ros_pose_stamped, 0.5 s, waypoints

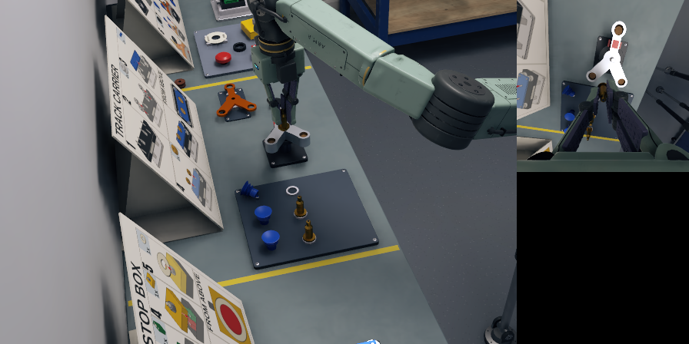R 720 -138 131, 0 0 -100, -98 -18 0, 11. Camera 929 915 923, -11 -75 -66, -97 21 -8
pose: {position: {x: 0.7202, y: -0.1383, z: 0.1314}, orientation: {x: 0.769, y: -0.640, z: -0.003, w: 0.000}}
gripper: {position: 0.0112}

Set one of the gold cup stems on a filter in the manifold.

pose: {position: {x: 0.7111, y: -0.2351, z: 0.1270}, orientation: {x: 0.769, y: -0.640, z: -0.001, w: 0.000}}
gripper: {position: 0.0004}
